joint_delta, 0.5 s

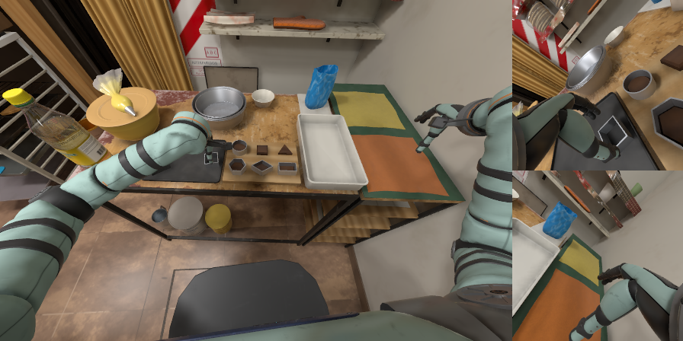R joints 18 50 32 129 89 -139 84, 420 -468 193, 15 -8 -99, 87 -46 17, 81, tips 13 -10 103, 18 89 104, 3 90 105. L joints 59 37 -48 111 69 -118 109, 522 94 62, 0 1 -100, -100 -7 0, 58, tips 13 -4 105, 17 -74 105, 4 -75 105. Torso joints 226. Base. Camera 145 -10 497, 55 -7 -83, -11 -99 1

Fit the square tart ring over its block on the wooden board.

Rt500500500i500500500 L471492480480436555472497t500498500i500502500m500503500
